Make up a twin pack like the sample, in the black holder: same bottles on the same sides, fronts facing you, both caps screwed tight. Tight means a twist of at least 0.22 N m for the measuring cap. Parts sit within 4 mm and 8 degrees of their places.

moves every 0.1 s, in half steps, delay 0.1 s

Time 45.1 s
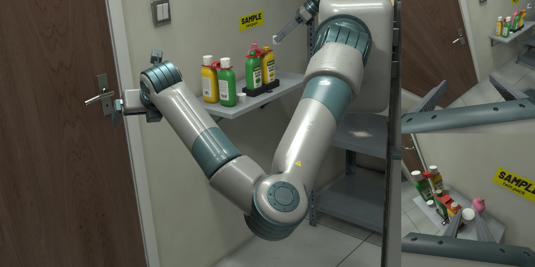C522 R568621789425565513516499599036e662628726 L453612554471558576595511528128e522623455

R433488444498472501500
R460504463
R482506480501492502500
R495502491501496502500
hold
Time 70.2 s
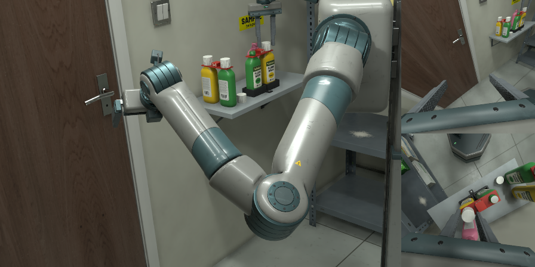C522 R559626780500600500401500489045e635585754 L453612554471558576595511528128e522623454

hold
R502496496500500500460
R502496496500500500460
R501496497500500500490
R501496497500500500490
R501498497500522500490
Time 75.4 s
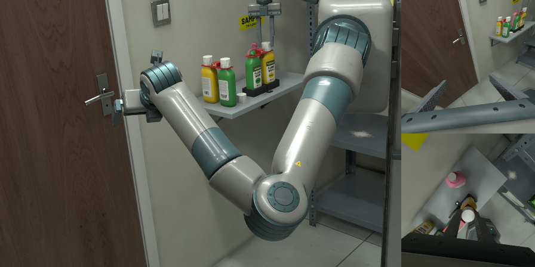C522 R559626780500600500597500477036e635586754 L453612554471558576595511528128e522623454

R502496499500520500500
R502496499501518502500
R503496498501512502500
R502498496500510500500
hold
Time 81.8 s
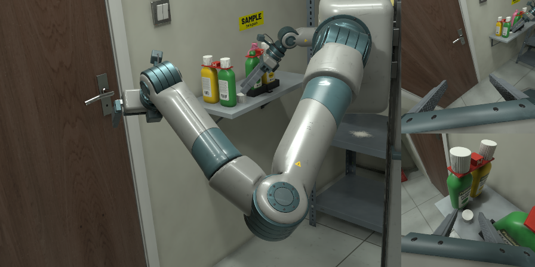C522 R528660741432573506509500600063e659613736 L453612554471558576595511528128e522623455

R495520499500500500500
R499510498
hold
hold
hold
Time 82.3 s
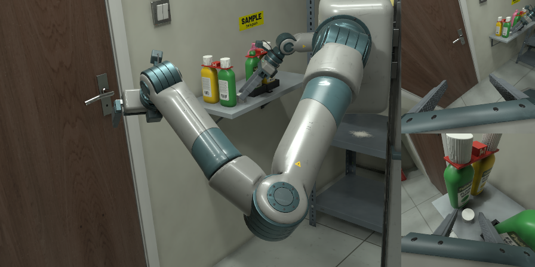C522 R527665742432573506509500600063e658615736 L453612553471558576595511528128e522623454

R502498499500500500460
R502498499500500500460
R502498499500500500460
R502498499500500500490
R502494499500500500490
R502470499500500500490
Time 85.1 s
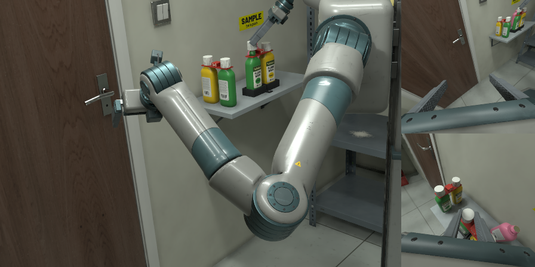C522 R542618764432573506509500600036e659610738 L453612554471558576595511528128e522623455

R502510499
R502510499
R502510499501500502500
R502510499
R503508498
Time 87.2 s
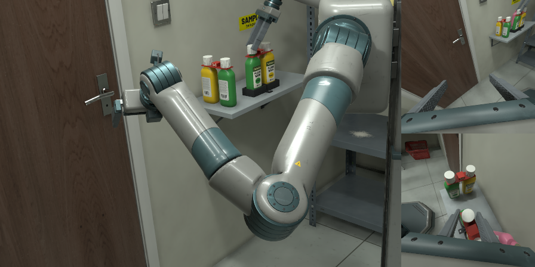C522 R541623764454588487470498595049e647595748 L453612554471558576595511528128e522623455

R508500498530424455500
R509500499533424458500
R508500502533430465500
R506500503530442471500
R505500501521460481500
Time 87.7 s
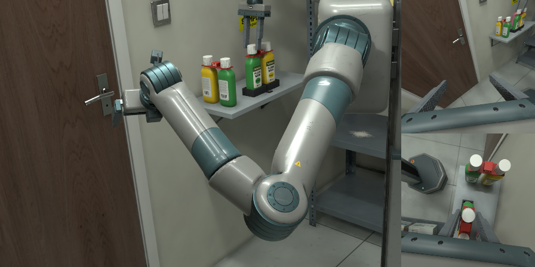C522 R542623764490599492425498566049e630578756 L453612554471558576595511528128e522623454

hold
hold
R502498499502496499500
hold
hold
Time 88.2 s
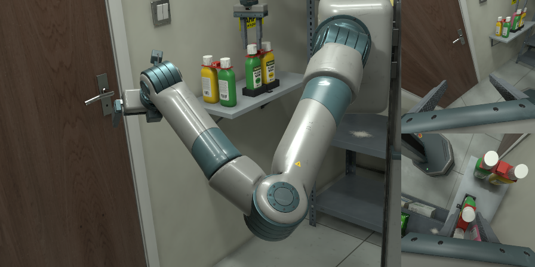C522 R543624764500600500414500551049e626574757 L453612554471558576595511528128e522623454

hold
R501498497500500500460
R501498497500500500460
R501498497500500500460
hold
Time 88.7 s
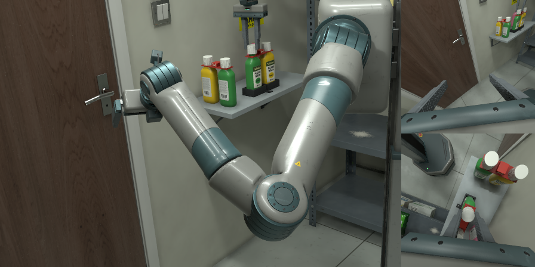C522 R543623764500600500414500551036e626574757 L453612554471558576595511528128e522623454

R502498499500508500500
R502498499500542500500
R502498499500582500500
R502498499500614500500
R502498499500628500500
R502498499500632500500
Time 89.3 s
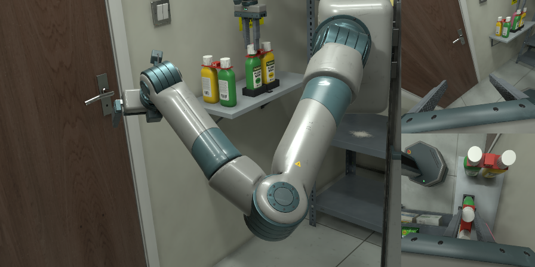C522 R543624764500600500438500578036e626574757 L453612554471558576595511528128e522623454

R503498498500632500500
R503498498500634500500
R501498497500634500500
R501498497500634500500
R501498497500634500500
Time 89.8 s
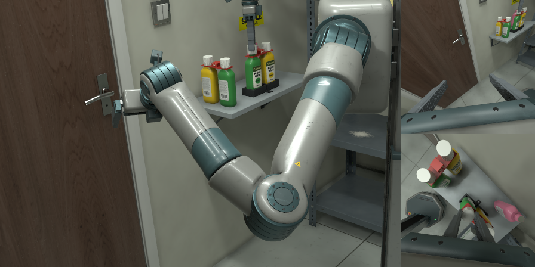C522 R543624764500600500527500596036e626574757 L453612554471558576595511528128e522623454

R502498499500634500500
R502498499500634500500
R502498499500634500500
R502498499500634500500
R502498499500634500500
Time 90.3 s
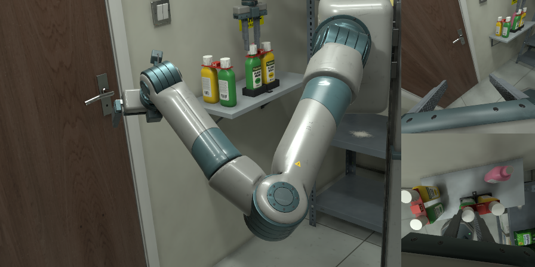C522 R543624764500600500594500534036e626574757 L453612554471558576595511528128e522623454

R502498499500634500500
R502498499500634500500
R502498499502634499500
R501498497502634499500
R502498499500628500500
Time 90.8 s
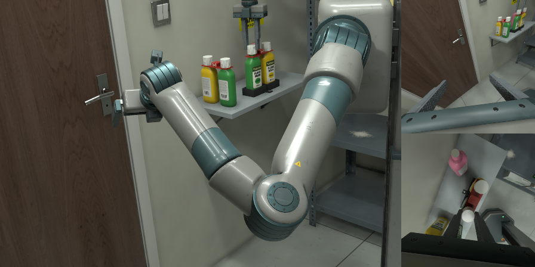C522 R543624764500600500582500443036e626574757 L453612554471558576595511528128e522623454

R502498499501604502500
R503498498501574502510
R502498499502542499500
hold
R502498499500506500500
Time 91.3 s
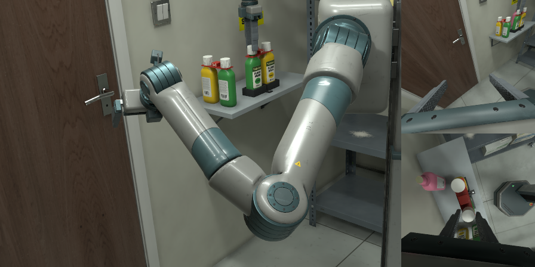C522 R543624764500600500529500404046e626574757 L453612554471558576595511528128e522623454

R502500496500494500500
R503498498500454500500
R503498498500410500500
R502498499500376500500
R502498499500362500500
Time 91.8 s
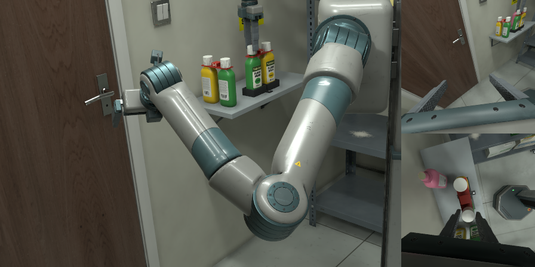C522 R543624764500600500545500411046e626574757 L453612554471558576595511528128e522623454

R501498497500356500500
R501498497500356500500
R502498499500354500500
R502498499500354500500
R502498499500354500500
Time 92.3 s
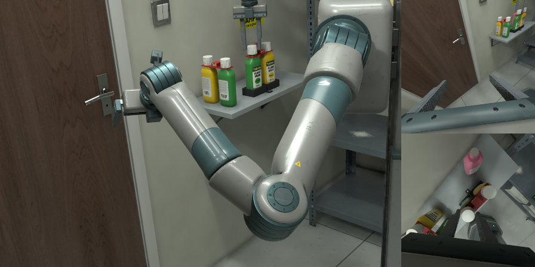C522 R543624764500600500600500490046e626574757 L453612554471558576595511528128e522623454

R502498499500356500500
R502498499500356500500
R502496499500354500500
R503498498500354500500
R503498498500354500500
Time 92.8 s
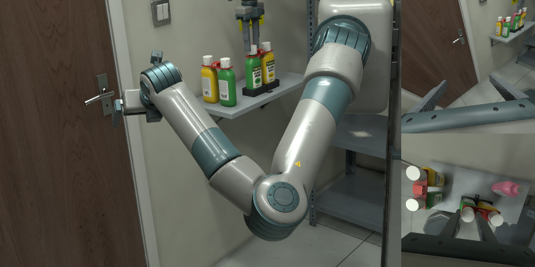C522 R543624764500600500559500581046e626574757 L453612554471558576595511528128e522623454

R502498499500354500500
R502498499500354500500
R501498497500354500500
R501498497500356500500
R502498499500356500500
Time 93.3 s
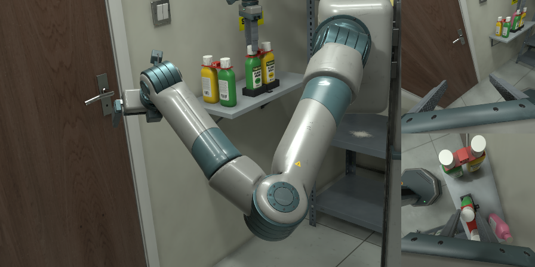C522 R543624764500600500461500592046e626574757 L453612554471558576595511528128e522623454

R503498498500356500500
R503498498500354500500
R502498499500354500500
R502498499502354499500
R502498499501354497500
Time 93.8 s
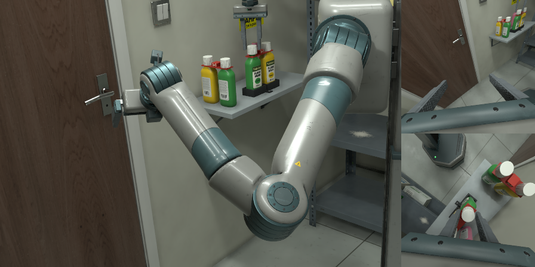C522 R543624764499600500401499513046e626574757 L453612554471558576595511528128e522623454

R502498499502354499500
R502496499500354500500
R503498498500354500500
R503498498500362500500
R502498499500402500500
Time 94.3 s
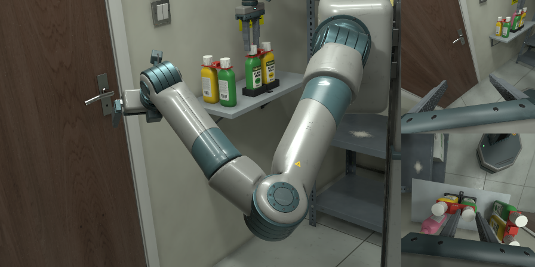C522 R543624764500600500438500421046e626574757 L453612554471558576595511528128e522623454

R501498497500446500500
hold
hold
hold
hold
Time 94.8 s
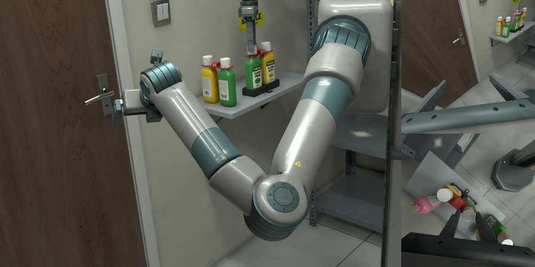C522 R543624764500600500477500403046e626574757 L453612554471558576595511528128e522623454

R502498499500500500460
R502498499500500500460
R502498499500500500460
R502498499502500499490
R502498499502524499490
R502498499500566500490
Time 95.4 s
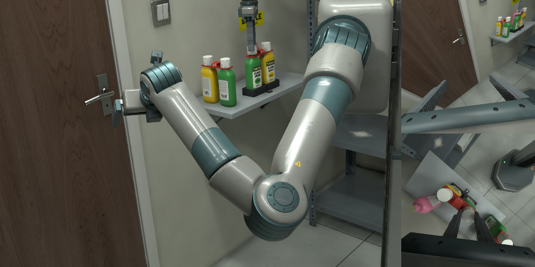C522 R543624764500600500477500403036e626574757 L453612554471558576595511528128e522623454

R502498499500606500500
R503498498500630500500
R503498498500638500500
R503498498500642500500
R502498499500642500500
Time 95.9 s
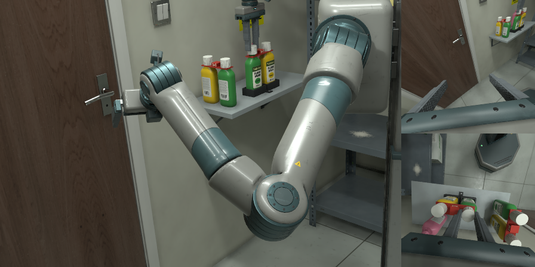C522 R543624764500600500421500439036e626574757 L453612554471558576595511528128e522623454

R502498499500642500500
R502498499500642500500
R502498499500644500500
R502498499500644500500
R502498499500642500500
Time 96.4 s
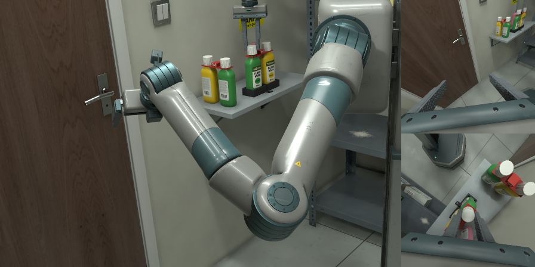C522 R543624764500600500406500534036e626574757 L453612554471558576595511528128e522623454

R502498499500642500500
R502498499500642500500
R502498499501644502500
R503498498501644502500
R503498498501642502500
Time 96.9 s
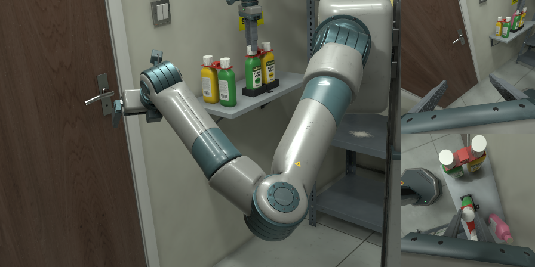C522 R543624764500600500480500598036e626574757 L453612554471558576595511528128e522623454

R502498499500642500500
R502498499500642500500
R502498499500642500500
R502498499501642502500
R502498499501644502500
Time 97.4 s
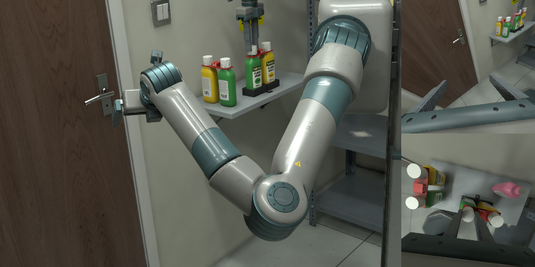C522 R543624764500600500572500569036e626574757 L453612554471558576595511528128e522623454

R502498499500644500500
R502498499500644500500
R502498499500642500500
R502498499503642501500
R502498499503642501500
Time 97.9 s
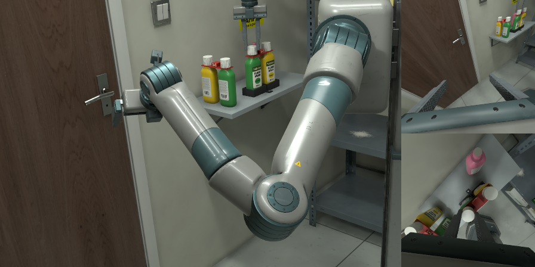C522 R543625764500600500597500475036e626574757 L453612554471558576595511528128e522623454

R502498499501642502500
R502498499500626500500
R502498499500596500500
R502498499500560500510
R502498499501532502500
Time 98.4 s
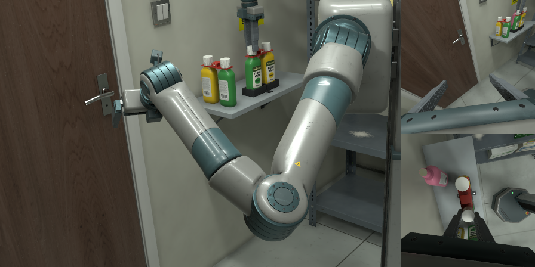C522 R543625764500600500539500408036e626574757 L453612554471558576595511528128e522623454

hold
hold
R503498498502476499500
R503498498502430499500
R503498498500390500500
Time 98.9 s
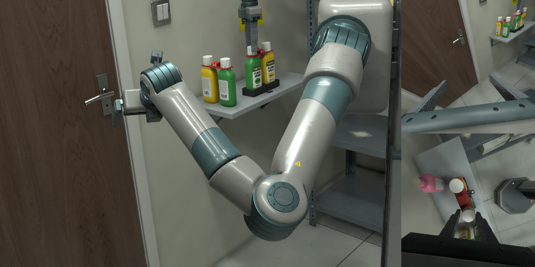C522 R543625764500600500528500404046e626575757 L453612554471558576595511528128e522623454

R502498499500368500500
R502498499500360500500
R502498499500356500500
R503498498500354500500
R503498498500354500500
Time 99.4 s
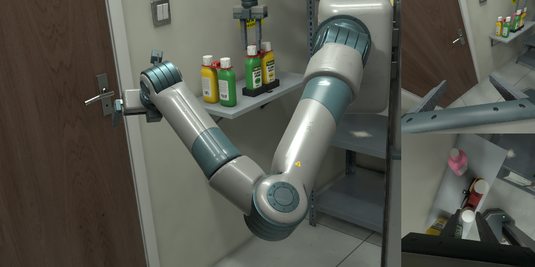C522 R543625764500600500592500460046e626574757 L453612554471558576595511528128e522623454

R503498498500354500500
R502498499500354500500
R502498499500354500500
R502498499500354500500
R502498499500356500500
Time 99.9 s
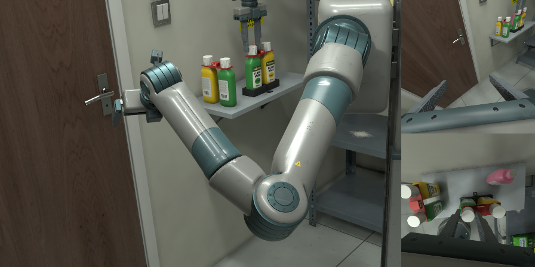C522 R543625764500600500581500559046e626574757 L453612554471558576595511528128e522623454

R502498499500356500500
R503498498500354500500
R503498498500354500500
R503498498500354500500
R502498499500354500500
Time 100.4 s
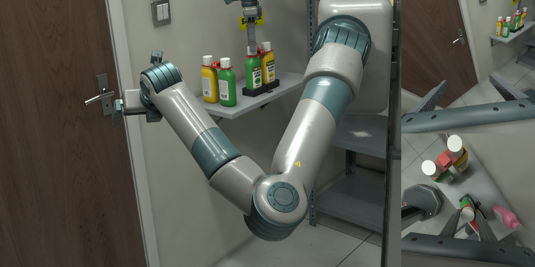C522 R543625764500600500491500600046e626574757 L453612554471558576595511528128e522623454

R502498499500354500500
R503498498500354500500
R503498498500356500500
R503498498500356500500
R502498499500354500500
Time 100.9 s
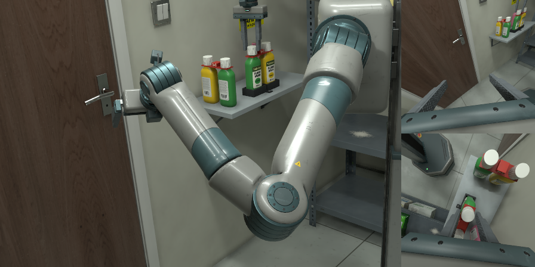C522 R543625764500600500410500543046e626575757 L453612554471558576595511528128e522623454

R502496499500354500500
R503498498500354500500
R503498498502354499500
R503498498502354499500
R503498498502356499500
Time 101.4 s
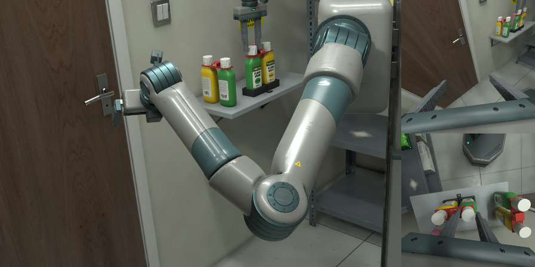C522 R542625764500600500417500444046e626575757 L453612554471558576595511528128e522623454

R503496498500380500500
R503498498500424500500
hold
hold
hold
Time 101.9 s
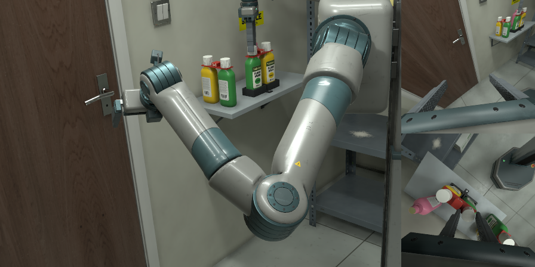C522 R543625764500600500476500403046e626575757 L453612554471558576595511528128e522623454

hold
R502498499500500500460
R502498499500500500460
R502498499500500500490
R503498498500500500490
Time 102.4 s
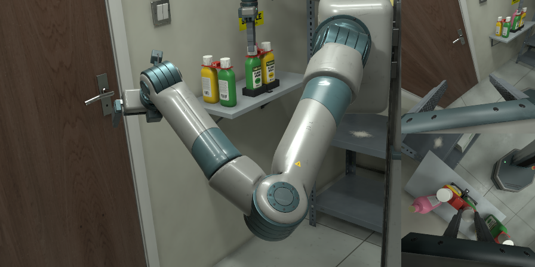C522 R543625764500600500477500403036e626574757 L453612554471558576595511528128e522623454

R503498498500506500490
R503498498500544500500
R503498498500588500500
R503498498500622500500
R503498498500636500500
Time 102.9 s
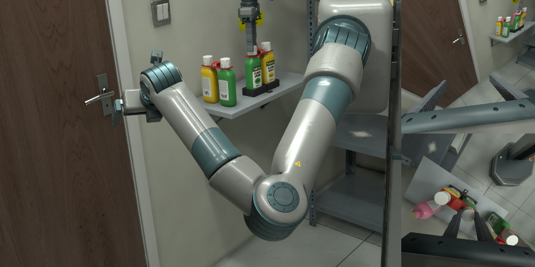C522 R543625764500600500458500409036e626574757 L453612554471558576595511528128e522623454

R502498499500640500500
R502498499500642500500
R502498499500642500500
R503498498501642502500
R503498498501642502500
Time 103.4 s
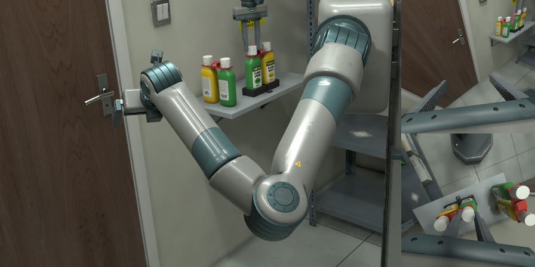C522 R543625764500600500401500485036e626573757 L453612554471558576595511528128e522623454

R503498498501642502500
R502498499501644502500
R502498499501644502500
R502498499501642502500
R502498499501642502500
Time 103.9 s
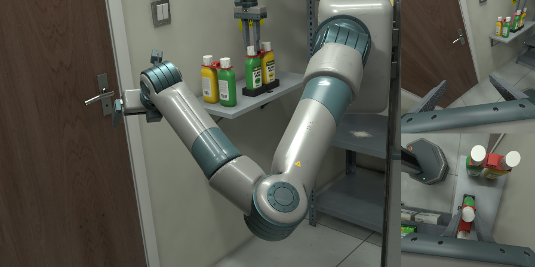C522 R543625764500600500435500576036e626574757 L453612554471558576595511528128e522623454

R502498499501642502500
R502498499501644502500
R502498499501644502500
R502498499501642502500
R502498499503642501500
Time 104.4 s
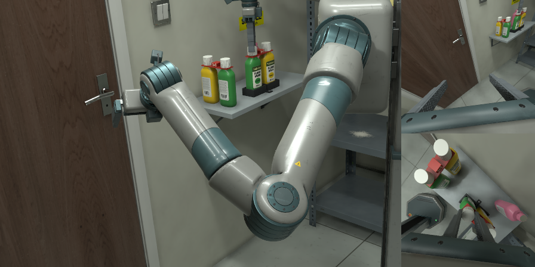C522 R543625764500600500530500595036e626575757 L453612554471558576595511528128e522623454

R502498499502642499500
R502498499500642500500
R502498499500642500500
R503498498501644502500
R503498498503644501500
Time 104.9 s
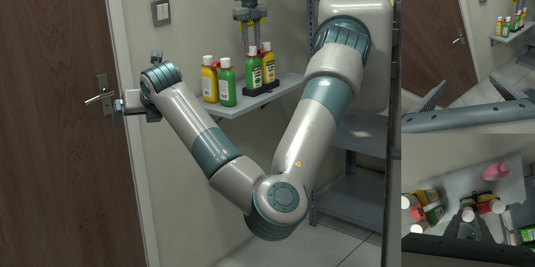C522 R542625764500600500597500525036e626574757 L453612554471558576595511528128e522623454

R503498498500642500500
R502498499500642500500
R502498499500642500500
R503498498500638500500
R503498498501612502500
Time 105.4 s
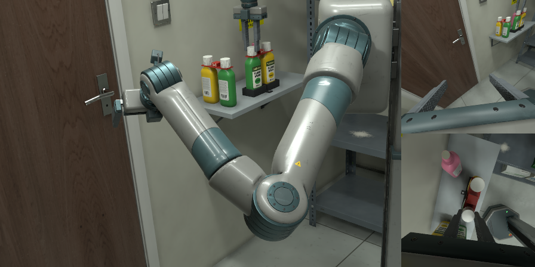C522 R542625764500600500573500431036e626573757 L453612554471558576595511528128e522623454

R503498498501580502510
R503498498500544500500
R503498498500514500500
R504498500500462500500
R503500498500414500500
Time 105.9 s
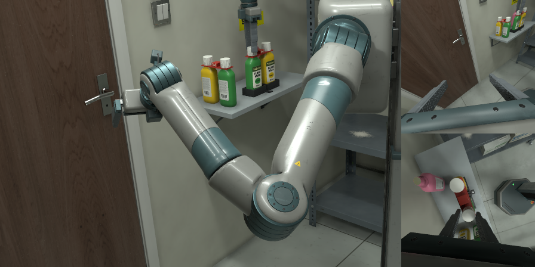C522 R542625764500600500527500404046e626573757 L453612554471558576595511528128e522623454

R504498500500380500500
R504498500500366500500
R503498498500362500500
R505498497500360500500
R505498497500360500500
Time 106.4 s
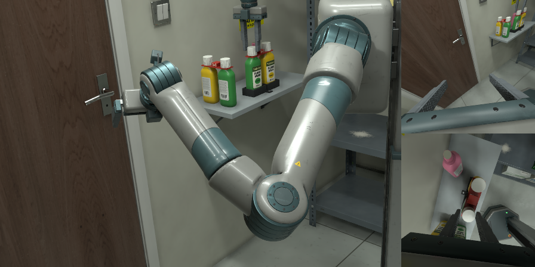C522 R542625764500600500586500449046e626573757 L453612554471558576595511528128e522623454

R503498498500360500500
R503500498500360500500e503502501
R503498498500360500500
R503498498500360500500
R504498500500360500500
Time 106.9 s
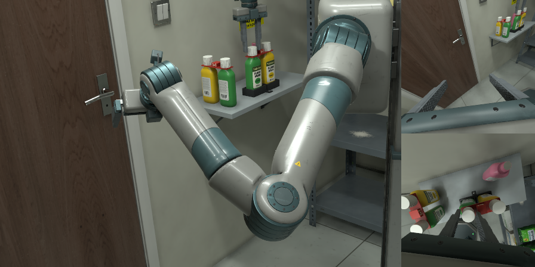C522 R542625764500600500590500544046e626573757 L453612554471558576595511528128e522623454

R503498498500358500500
R503498498500358500500e501516502
R503498498500360500500
R503500498500360500500
R504498500500360500500
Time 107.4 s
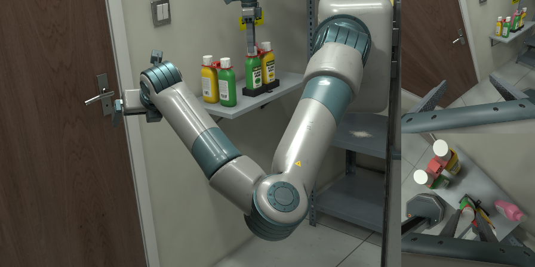C522 R542625764500600500511500599046e626573757 L453612554471558576595511528128e522623454

R505498497500360500500
R506498499500360500500
R505500497500360500500e498498501
R504498500500358500500
R506498499500358500500
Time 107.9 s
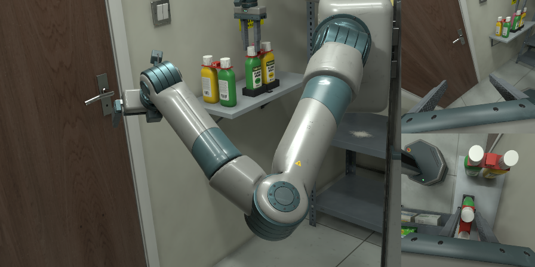C522 R542625764500600500423500563046e625576757 L453612554471558576595511528128e522623454

R503498498500360500500
R503500498500368500500
R506498499502404499500
R505498497500446500500
hold
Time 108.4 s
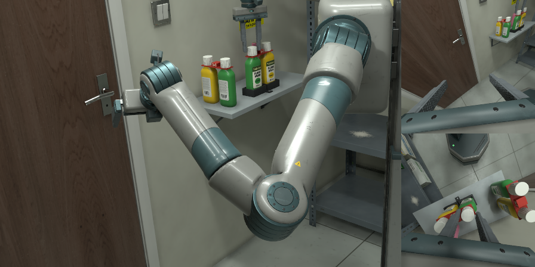C522 R542625764500600500403500475046e625575757 L453612554471558576595511528128e522623454

R504498500
hold
hold
hold
R503498498500500500460
